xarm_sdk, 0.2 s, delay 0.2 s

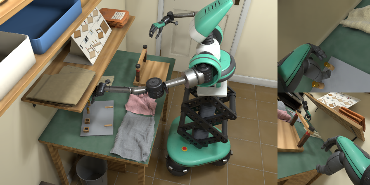R 479 -415 163, 31 40 -86, 52 69 51, 52, tips 15 13 124, 24 81 125, 6 81 125, -10 40 66, -22 39 60. L 767 324 56, 17 -4 -99, -95 26 -17, 41, tips 15 -19 125, 23 -75 125, 6 -75 125, -10 -40 66, -21 -39 60. Base. Camera 133 1469 1286, 18 -72 -67, -97 -25 0
right.set_servo_cartesian([478.5, -415.2, 162.9, 149.6, 0.0, 142.7])
right.set_gripper_position(462)
right.move_thumb(15.1, 13.4, 124.4)
right.move_index(24.1, 80.7, 125.3)
right.move_middle(6.5, 80.6, 125.1)
right.move_ring(-9.9, 40.0, 65.8)
right.move_little(-21.7, 39.1, 59.7)
left.set_servo_cartesian([766.7, 324.0, 55.7, -170.1, 0.5, -105.5])
left.set_gripper_position(364)
left.move_thumb(15.0, -18.5, 124.6)
left.move_index(23.4, -74.5, 125.2)
left.move_middle(6.3, -74.7, 125.4)
left.move_ring(-9.7, -39.8, 66.0)
left.move_little(-21.1, -38.8, 59.7)
base.move(0.0, 0.0, 0.0)

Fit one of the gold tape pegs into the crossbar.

right.set_servo_cartesian([478.4, -415.3, 163.0, 149.6, 0.0, 142.7])
right.set_gripper_position(464)
right.move_thumb(15.4, 13.3, 124.4)
right.move_index(23.9, 81.3, 125.4)
right.move_middle(6.4, 81.2, 125.1)
right.move_ring(-9.9, 39.9, 65.8)
right.move_little(-21.5, 39.1, 59.7)
left.set_servo_cartesian([768.0, 324.4, 49.9, -170.1, 0.6, -105.4])
left.set_gripper_position(363)
left.move_thumb(15.2, -18.8, 124.6)
left.move_index(23.4, -73.9, 125.2)
left.move_middle(6.3, -74.0, 125.4)
left.move_ring(-9.8, -39.8, 66.0)
left.move_little(-20.9, -38.8, 59.7)
